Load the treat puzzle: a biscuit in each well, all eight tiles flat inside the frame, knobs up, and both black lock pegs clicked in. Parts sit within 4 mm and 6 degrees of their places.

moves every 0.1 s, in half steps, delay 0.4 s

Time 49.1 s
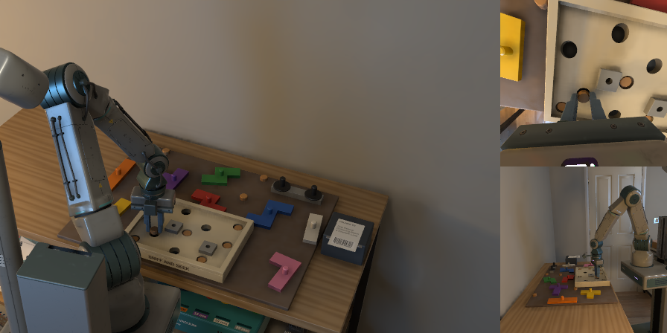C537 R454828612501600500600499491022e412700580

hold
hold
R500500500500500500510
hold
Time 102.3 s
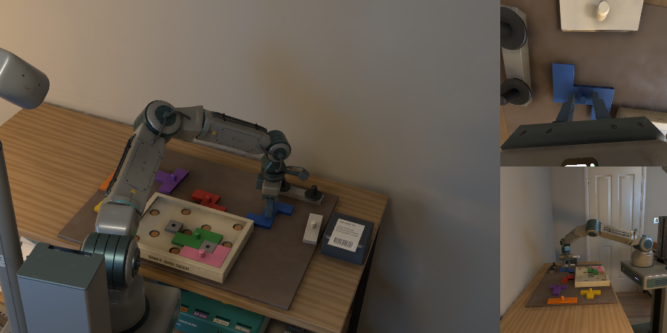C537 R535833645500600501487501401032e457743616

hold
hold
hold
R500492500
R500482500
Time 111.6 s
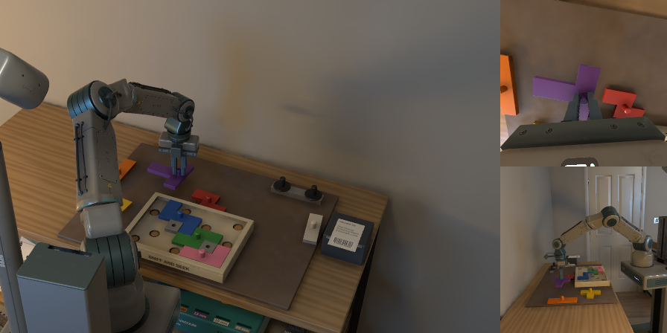C537 R469821669500600501599500488014e421724606

R560496414499496499500e526468478
R560498414e529472481
R560500414500498500500e535472481
R561502416500498500500
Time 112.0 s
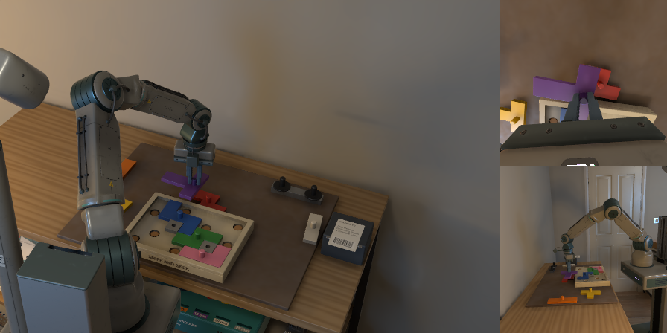C537 R482818651500600501599500489014e427713600

R561504416
R558506418500498500500
R552506427500498500500
R543508438
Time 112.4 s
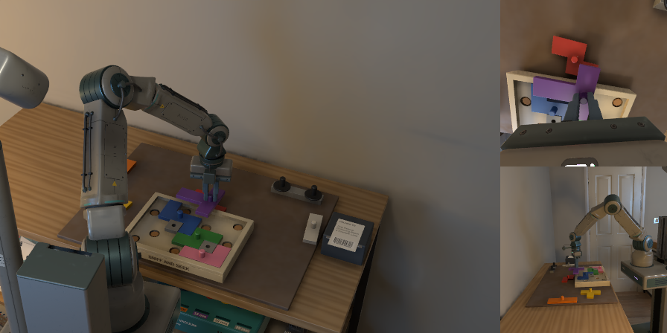C537 R495818633500600501600500491014e434707595

R530510459499498499500
R516512476e513506505
R507510490e504508507
hold
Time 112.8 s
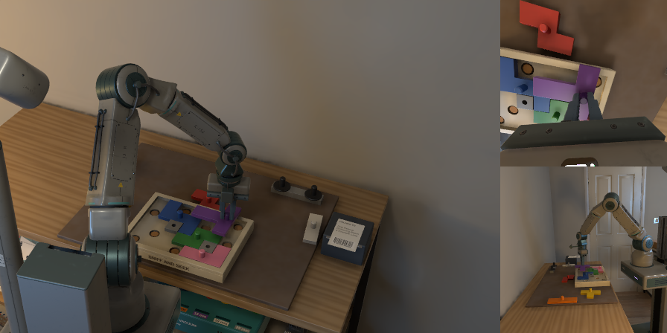C537 R506819617500600501600500492014e444704592

hold
hold
R500500500
hold
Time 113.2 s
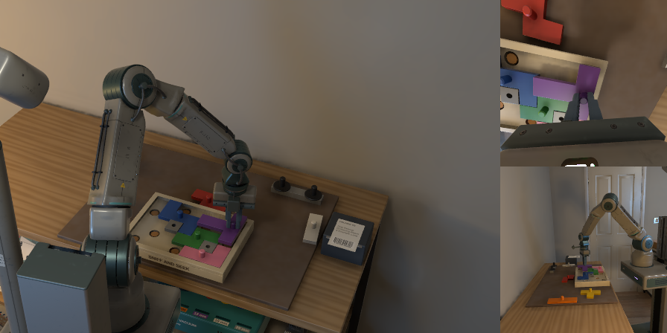C537 R508821613501600501600499493014e445705592

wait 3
R500502500
R500506500
R500508500
R501512499
R500516497
R500516500
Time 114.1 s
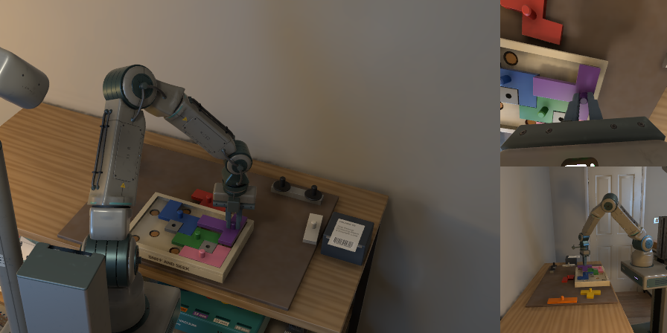C537 R508822614501600501600499493014e446705593

R500512500
hold
hold
hold
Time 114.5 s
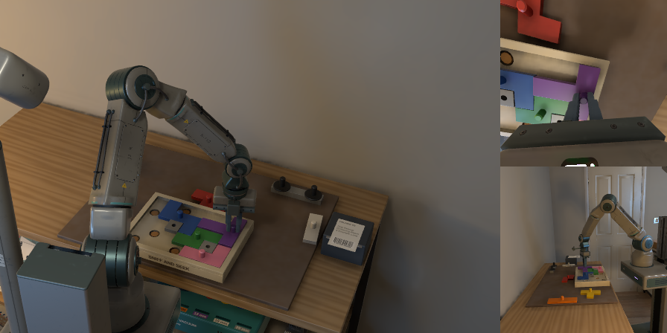C537 R509825613501600501600499493014e447706594

hold
R500502500500500500518
hold
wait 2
R500498500
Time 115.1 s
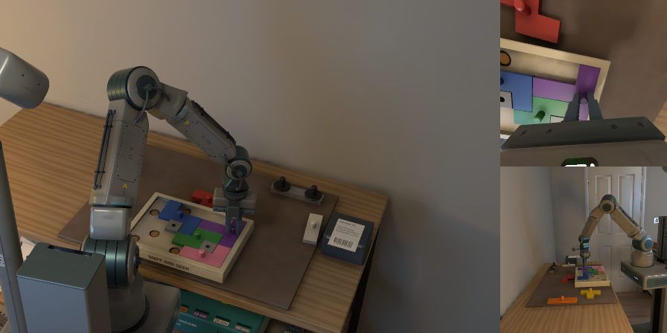C537 R508826613501600501600500493014e447706594

R500488500
R503474500
R517460506
R536452513500498500500
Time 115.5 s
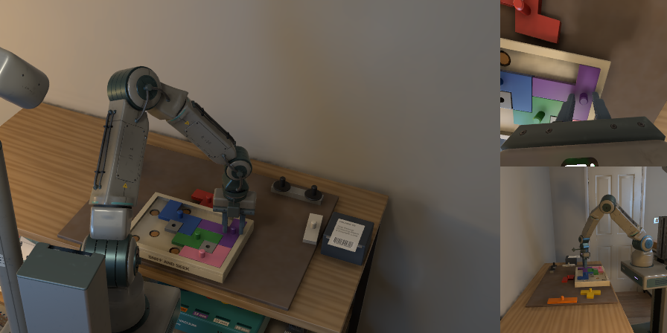C537 R508826613500600501600500493032e448707594

R563458521500496500500e524510508
R583472527500496500500e543528523
R594490530500496500500e559540527
R595498532500494500500e566544526
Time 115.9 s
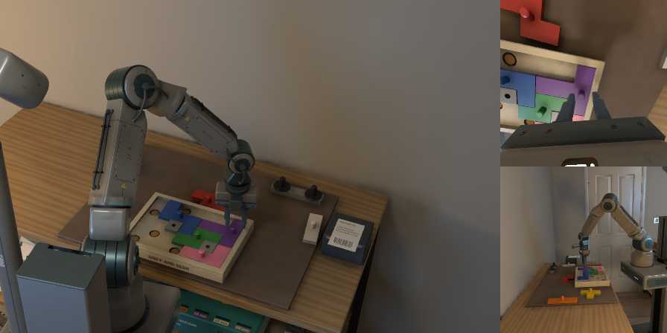C537 R512818615501600501600500494032e447704592

R594500530500494500500e569548524
R594502530500494500500e570550519
R594508530e574554515
R595514529501496499500e576558511
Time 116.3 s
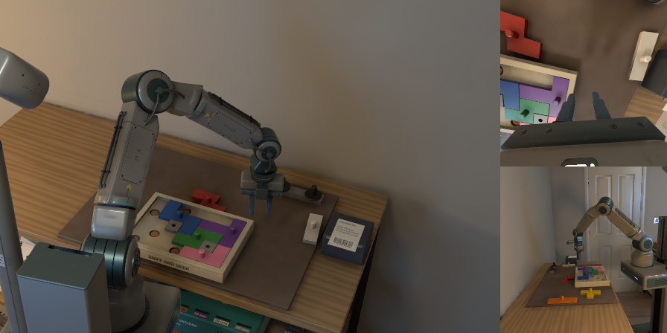C537 R531815621500600500600500497032e459712597

R590522529503494500500e573564508
R580530527
R562536519501498499500
R542536513501498499500
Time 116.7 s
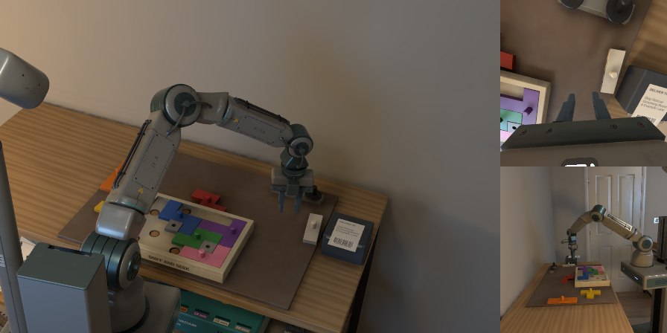C537 R551816627500600500600500501032e474724601

R521528508
R507520504
R500510503
hold
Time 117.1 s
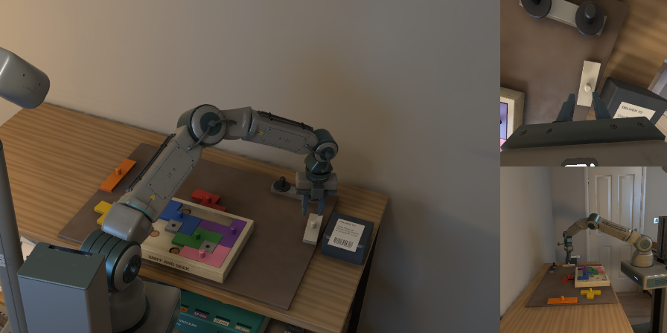C537 R565823631500600500600500504032e487736601

hold
hold
R501500499
hold
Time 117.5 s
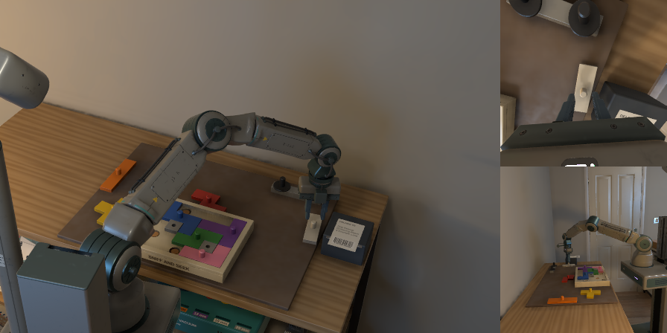C537 R566826632500600501600500504032e488738602

hold
hold
hold
hold
R499512499
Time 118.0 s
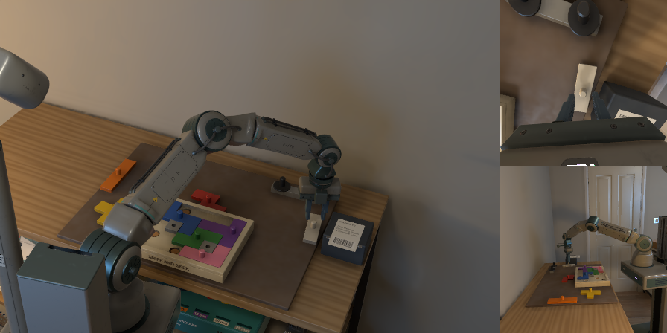C537 R566826631500600501600500504032e488738602

R497524500
R497530500
R500526500
R501520499
R500514500
hold
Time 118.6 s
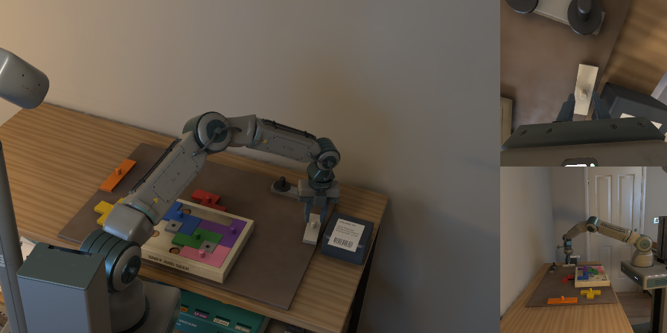C537 R566830632500600501600500504032e489740602

R499502499
hold
R500500500
hold
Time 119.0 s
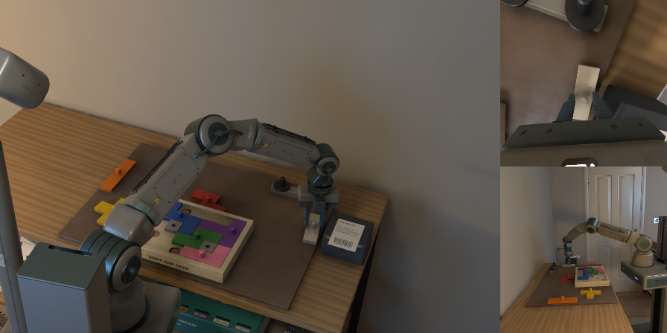C537 R566833632500600501600500504032e489742602

hold
hold
R499500501
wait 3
R500500500500500500475
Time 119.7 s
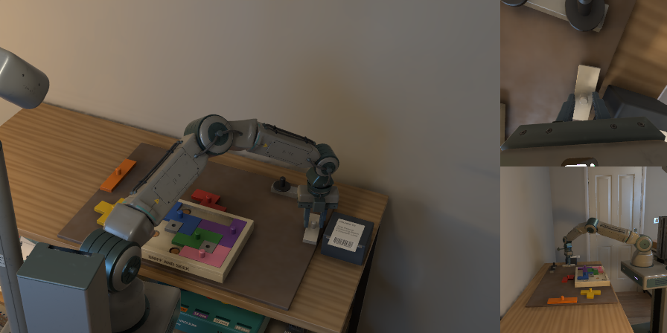C537 R566833631500600501600500504032e489741602

hold
R500500500
hold
R500492500
R500480500
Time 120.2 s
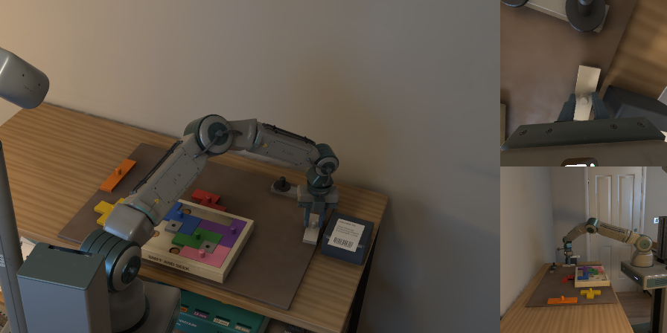C537 R566833632500600501600500504015e489742602

R489460500
R469438502e462456503
R445428502
R421436503500502500500
R407452502499504501500
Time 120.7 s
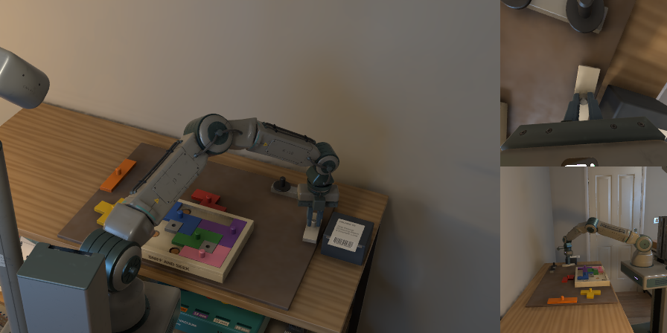C537 R566830632500600501600500504014e488739602

R398464502
R395476502497504500500e414448496
R394486501e412456494
R392494502499504501500e418462489
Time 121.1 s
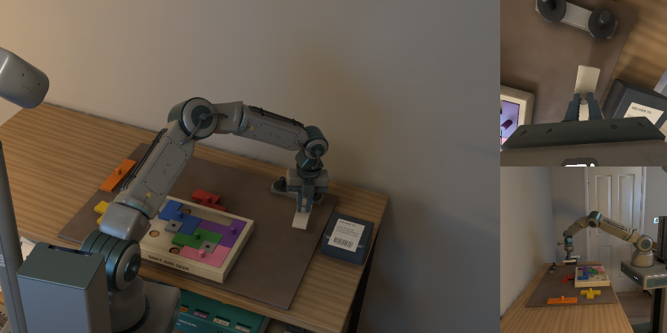C537 R552817632501600501600499503014e473724602

R392498502e423466485
R392500502500504500500e424468483
R391500503500504500500e426468479
R392498502e429472476
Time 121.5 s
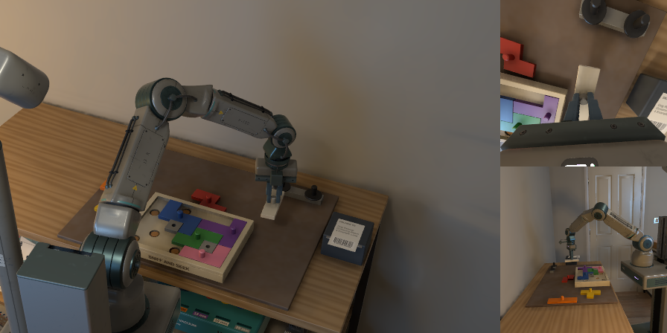C537 R530813633501600501600499500014e455714600

R394500503499502501500
R394500503500504500500
R392500502500504500500
R392502502499504501500e436486470
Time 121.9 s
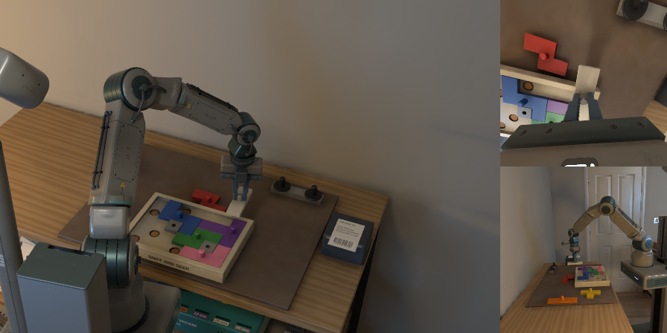C537 R506813633501600501600500497014e439707595

R394506503499504501500e436492472
R395510502e440494474
R398514502501502501500e444496475
R411522501501504501500
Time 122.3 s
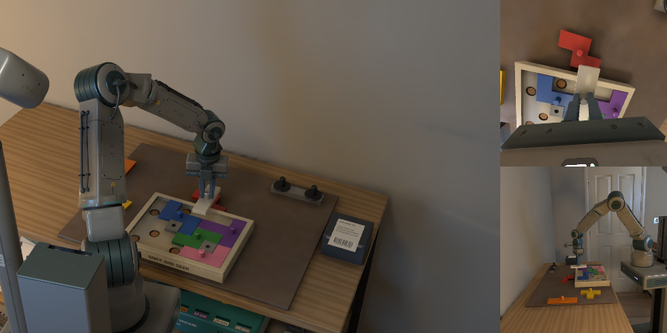C537 R483813634501600501600500495014e425703589

R428528502
R452526501
R475524499
R492516500500500500500
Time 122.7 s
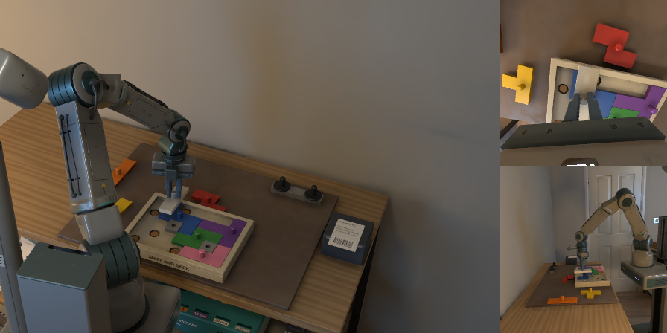C537 R461815635500600501600500493014e413702584

R500508500
hold
hold
hold
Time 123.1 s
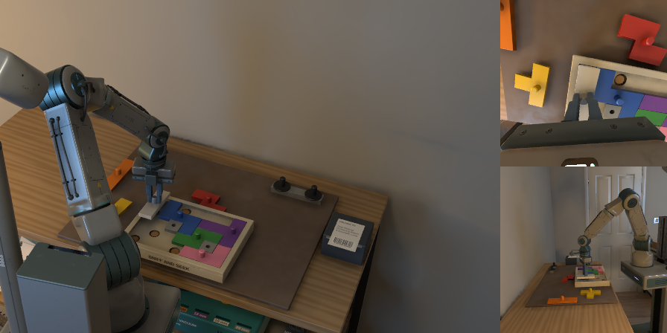C537 R452821635500600501600500492014e410704584

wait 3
R500500500
R500502500500498500500
R500506500
R501508499
R501512499
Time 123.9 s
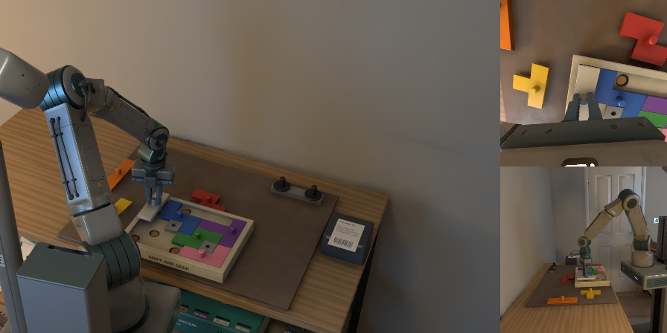C537 R452821635500600501600500492014e410704584

R501514499
R500514500
R500512500
R500508500
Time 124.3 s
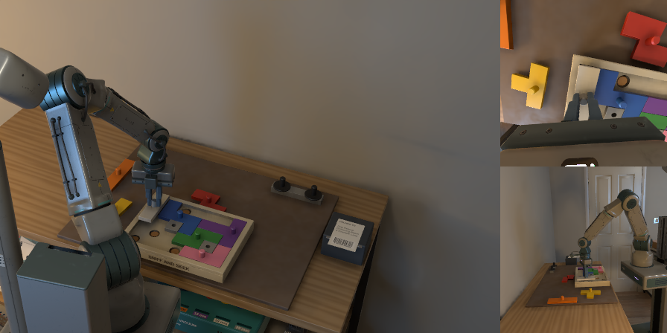C537 R452823635500600501600500492014e410705586

hold
hold
R500500500500500500519
hold
